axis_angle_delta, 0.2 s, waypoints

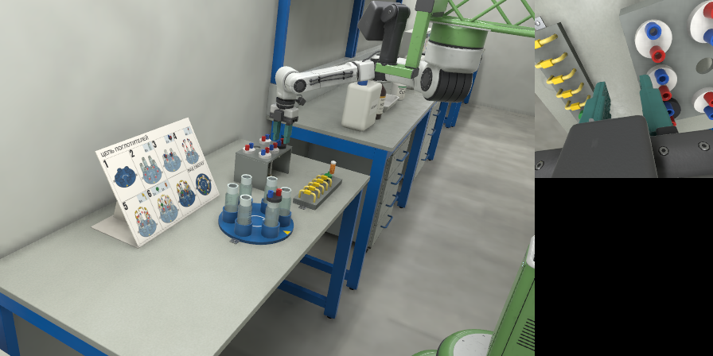R 859 -57 1001, 0 0 -100, 100 -4 0, 36. Base. Camera 80 1342 1583, 46 -78 -42, -83 -54 10

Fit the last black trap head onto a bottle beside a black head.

position: 2.6 -4.8 -0.3; rotation: 0.01 -0.12 0.99 3.8
base: 0.0 0.0 0.0
